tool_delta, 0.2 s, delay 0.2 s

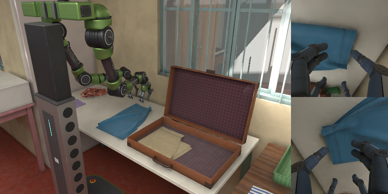R -22 803 1835, -9 99 7, -69 -1 -72, 49, tips 0 -34 146, 12 32 147, -12 32 147. L -120 803 1919, 7 99 -8, 61 2 79, 49, tips 0 34 145, 12 -33 146, -12 -32 147. Base. Camera 1699, -1 39 92, 100 2 0

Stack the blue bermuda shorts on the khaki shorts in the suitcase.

R502476537496502499501t500500500i500500500m500500500 L504525536504502502501t500499500i500500500m500500500 B500500500
